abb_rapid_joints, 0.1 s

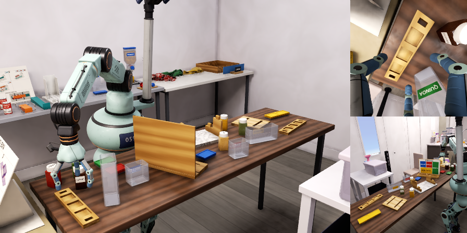R joints 45 54 59 6 62 -138, 446 -466 905, 0 1 -100, 0 100 1, 102, tips 0 -59 147, 51 30 146, -51 29 147. Torso joints 282. Base. Camera 1461 -816 1470, -74 59 -31, 63 78 -2
MoveAbsJ [45.3,53.9,59.3,6.2,62.2,-138.0], vmax, fine, tool0;
g_MoveTo 101.8;
Set_thumb [0.0,-58.7,146.6];
Set_index [51.0,29.6,146.5];
Set_middle [-51.1,29.4,147.0];
Set_torso [282.0];
Set_base [0.0,0.0,0.0];

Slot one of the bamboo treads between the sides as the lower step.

MoveAbsJ [44.9,56.5,60.3,5.9,57.9,-138.1], vmax, fine, tool0;
g_MoveTo 101.9;
Set_thumb [0.0,-58.9,146.6];
Set_index [50.7,29.6,146.9];
Set_middle [-51.4,29.5,147.0];
